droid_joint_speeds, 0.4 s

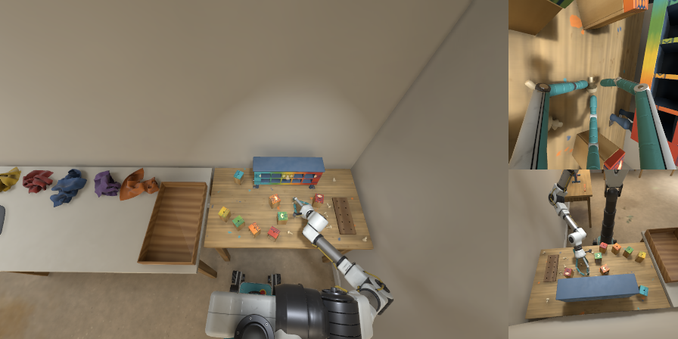R joints 10 44 -48 96 12 -31 74, 600 -231 821, 66 25 -70, 74 -38 56, 31, tips 0 -19 198, 20 12 199, -20 12 200. Torso joints 529. Base. Camera 43 -4 2041, 54 5 -84, 8 -100 0

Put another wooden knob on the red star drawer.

[-0.04, 0.07, 0.04, 0.13, 0.06, -0.07, 0.06, 0.79, 0.000, -0.008, 0.002, 0.000, 0.000, 0.000, 0.000, 0.000, 0.000, 0.000, 0.000, 0.000, 0.000]
